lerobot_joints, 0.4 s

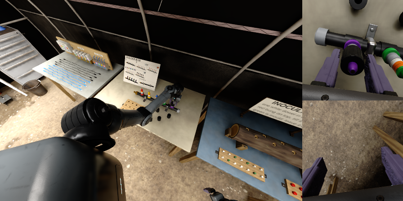R joints 7 -2 -10 92 -2 -99 12, 469 -163 925, 0 0 -100, 0 100 0, 94. L joints 27 15 29 62 -22 -92 38, 527 510 934, 0 0 -100, -74 67 0, 43. Torso joints 596. Base. Head 73 55. Camera 181 69 1719, 16 55 -82, 96 -29 0
{"right_j1.pos": 7.3, "right_j2.pos": -1.6, "right_j3.pos": -10.4, "right_j4.pos": 91.7, "right_j5.pos": -1.7, "right_j6.pos": -99.2, "right_j7.pos": 12.2, "right_grip.pos": 100, "left_j1.pos": 26.6, "left_j2.pos": 14.8, "left_j3.pos": 28.7, "left_j4.pos": 61.8, "left_j5.pos": -22.0, "left_j6.pos": -92.2, "left_j7.pos": 37.7, "left_grip.pos": 46, "t1.pos": 596.3, "forward.pos": 0.0, "left.pos": 0.0, "turn_left.pos": 0.0, "pan.pos": 73.4, "tilt.pos": 54.9}

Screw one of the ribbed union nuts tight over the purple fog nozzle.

{"right_j1.pos": 7.3, "right_j2.pos": -1.6, "right_j3.pos": -10.4, "right_j4.pos": 91.7, "right_j5.pos": -1.7, "right_j6.pos": -99.2, "right_j7.pos": 12.2, "right_grip.pos": 100, "left_j1.pos": 26.3, "left_j2.pos": 13.5, "left_j3.pos": 24.1, "left_j4.pos": 63.0, "left_j5.pos": 3.9, "left_j6.pos": -92.6, "left_j7.pos": 66.9, "left_grip.pos": 46, "t1.pos": 596.3, "forward.pos": -0.1, "left.pos": 0.1, "turn_left.pos": 0.0, "pan.pos": 73.4, "tilt.pos": 54.9}
